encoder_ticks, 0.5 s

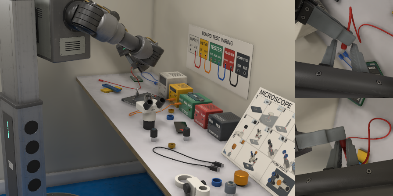R joints 61 1 -77 57 -28 3 114, 635 172 145, 25 85 -47, 35 -53 -77, 10. L joints 95 31 -123 85 -30 3 -15, 655 184 154, 32 -38 -87, -21 86 -46, 29. Torso joints 774. Base. Camera -794 -1655 716, 61 73 -31, 77 -64 3
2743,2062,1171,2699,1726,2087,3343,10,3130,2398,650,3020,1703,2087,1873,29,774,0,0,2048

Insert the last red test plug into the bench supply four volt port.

2744,2063,1171,2701,1725,2086,3344,0,3186,2433,641,3075,1658,2095,1962,29,773,0,0,2048
